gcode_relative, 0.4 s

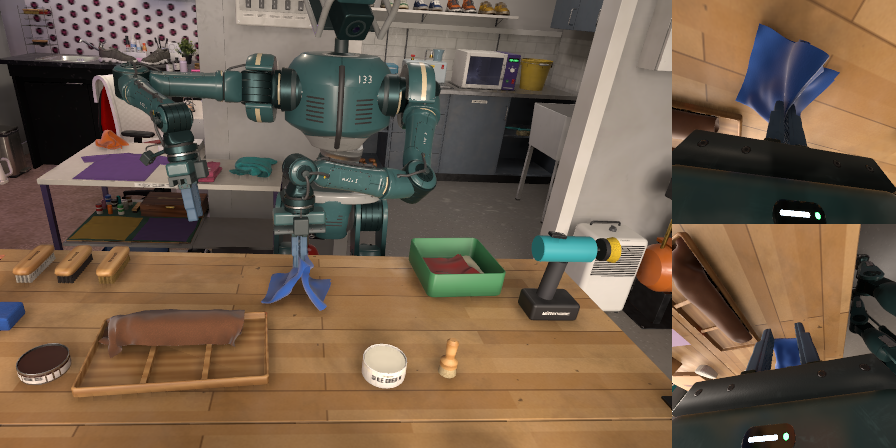R 406 -322 172, 17 18 -97, -99 0 -17, 30. L 451 -87 84, 11 2 -99, -16 99 0, 3. Base. Camera 1352 -60 604, -90 5 -43, 3 100 6

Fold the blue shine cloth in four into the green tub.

T2 G91 G1 X-2.3 Y5.3 Z39.1 A0.3 B-1.2 C-0.5 S0.0
